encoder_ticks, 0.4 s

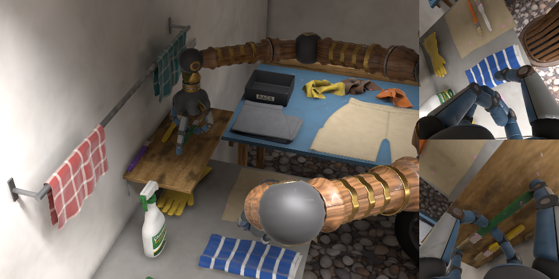R joints 31 80 -82 73 77 -93 41, 832 -193 1143, 3 0 -100, 100 -1 3, 14, tips 0 -17 162, 119 0 175, 0 17 163, -119 0 175. L joints 56 109 -125 138 67 -25 106, 488 141 1099, 14 -45 -88, -95 -30 0, 38, tips 0 30 175, -27 0 110, 0 -27 179, 12 0 139. Torso joints 505. Base. Camera 279 1205 2206, 27 -76 -59, -95 -32 -1
2403,2954,1112,2883,2920,993,2519,14,0,-17,162,119,0,175,0,17,163,-119,0,175,2687,3292,625,3622,2807,1766,3255,38,0,30,175,-27,0,110,0,-27,179,12,0,139,505,0,0,2048

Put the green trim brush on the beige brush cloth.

2451,2954,1114,2993,2929,967,2578,0,0,-13,160,117,0,176,0,11,158,-116,0,177,2687,3291,625,3621,2806,1766,3255,38,0,30,175,-26,0,114,0,-28,179,18,0,129,506,0,0,2048
